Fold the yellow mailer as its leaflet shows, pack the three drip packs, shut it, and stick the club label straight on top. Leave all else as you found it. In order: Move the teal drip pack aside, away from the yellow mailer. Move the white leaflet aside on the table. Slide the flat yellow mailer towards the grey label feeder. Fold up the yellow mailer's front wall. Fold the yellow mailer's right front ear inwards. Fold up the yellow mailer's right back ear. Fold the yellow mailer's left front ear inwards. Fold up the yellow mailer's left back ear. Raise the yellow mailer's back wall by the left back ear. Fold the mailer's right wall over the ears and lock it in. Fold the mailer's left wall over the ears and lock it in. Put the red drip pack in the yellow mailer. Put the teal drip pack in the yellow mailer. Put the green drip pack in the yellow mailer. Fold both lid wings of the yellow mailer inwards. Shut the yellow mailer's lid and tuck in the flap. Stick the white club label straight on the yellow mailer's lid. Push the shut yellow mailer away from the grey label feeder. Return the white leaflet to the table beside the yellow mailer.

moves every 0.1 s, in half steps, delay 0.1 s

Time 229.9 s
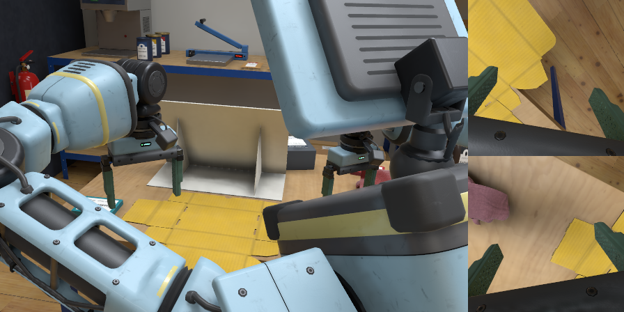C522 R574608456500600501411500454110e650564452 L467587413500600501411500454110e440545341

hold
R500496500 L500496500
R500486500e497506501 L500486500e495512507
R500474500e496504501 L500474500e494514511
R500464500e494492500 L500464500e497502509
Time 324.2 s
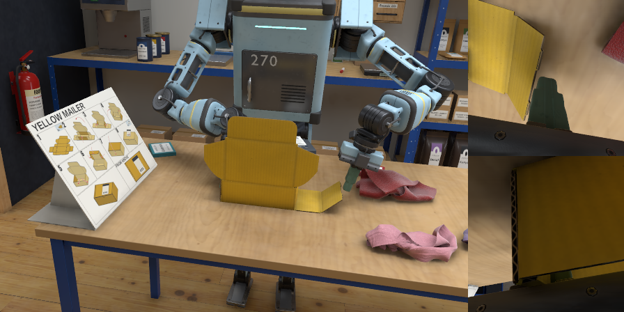C522 R502635521489580441598501482009e449594602 L592629510475597498596524485000e662565563

hold
hold
hold
hold
L482502496502502507500
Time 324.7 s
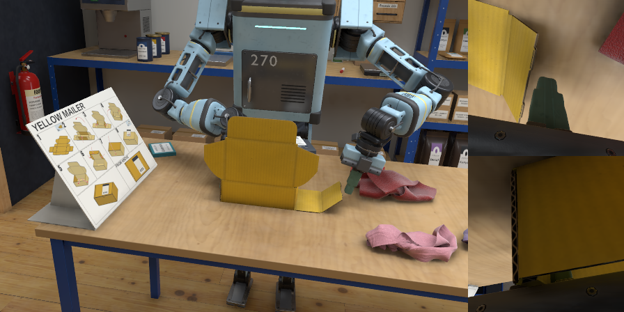C522 R502635521489580441598501482009e449594602 L592629510475597499596525485000e662565562

L466500494503502514500
L458492498502502518500
L458486504502500518500
L459492506503500516500
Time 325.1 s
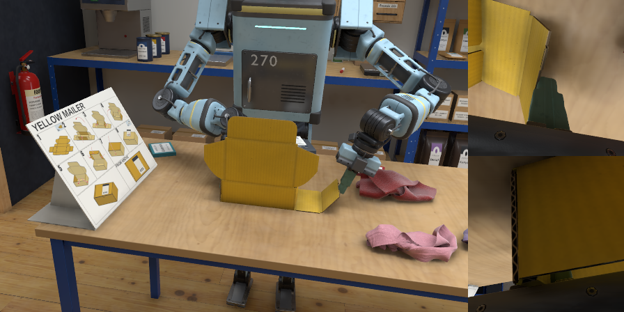C522 R502635521489580441598501482009e449594602 L584627510464593501592536484000e660567562

R501514498 L466506507503500510500
L476524502500500500500
R501514498496500499500 L482540502499500491500
L487544502498500487500
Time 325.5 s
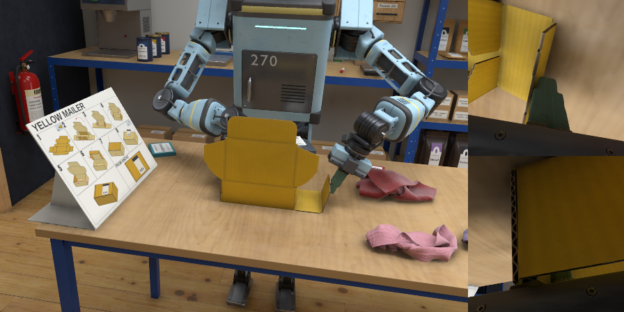C522 R502635521489580441598500482009e449593602 L578632511463593501592537484000e656570561

L489538500496500488500e480508491
L489510500492498497500
L487480502491496507500
L482462504488494515500
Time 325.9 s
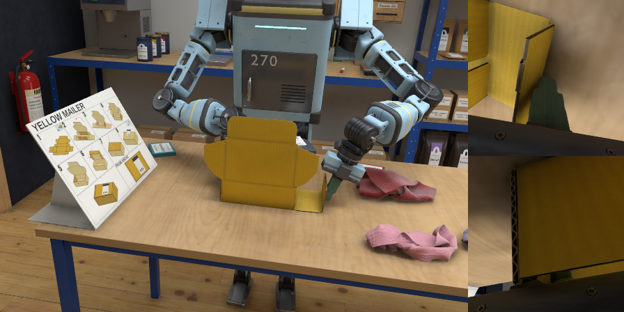C522 R502635521489580441598500483009e449593602 L576634511465594496593534484000e655570561

L475456504486494516500
L466456505486494516500
L459458506486492516500
L462468505484492515500
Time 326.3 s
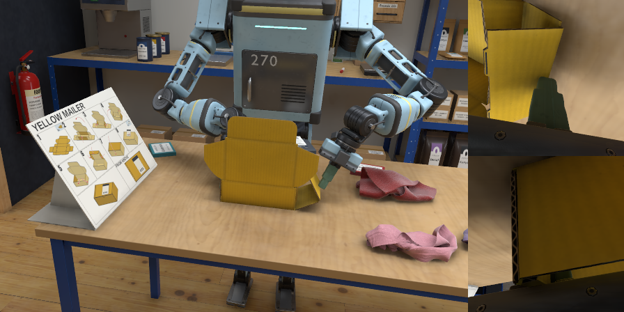C522 R502635521489580441598500483009e449593602 L570624512456588484589542485000e659570564

L466478505484490515514
L471488504483490511500
L472496500481490506532
L470502500482490502500
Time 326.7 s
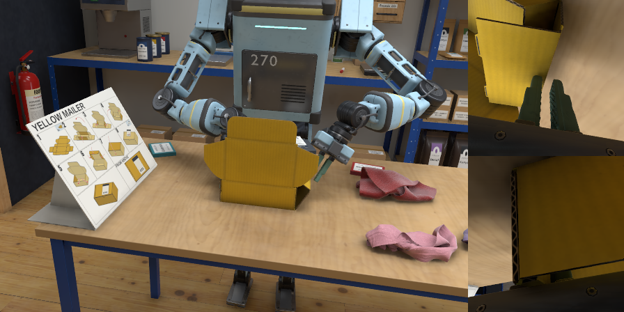C522 R502635521489580441598500482009e449593602 L564620513451581469587547485026e659573566

L468506499483490500520
L467508498482492496500
L462506499482492491507
L455508501481492487500
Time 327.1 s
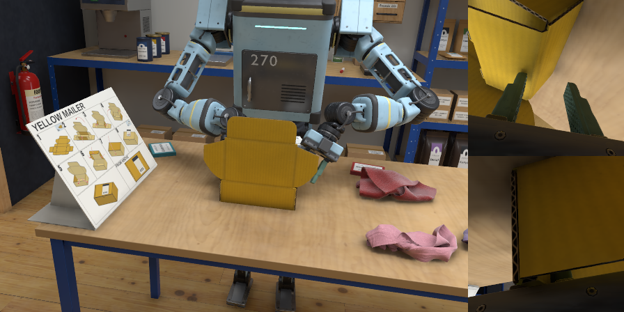C522 R502635521489580441598500482009e449593602 L559620513454578457589544485051e656577567

L456508499480494480500e442528485
L472514496481496472500e442520479
L486520493483496464500e442514479
L495528492488498462500
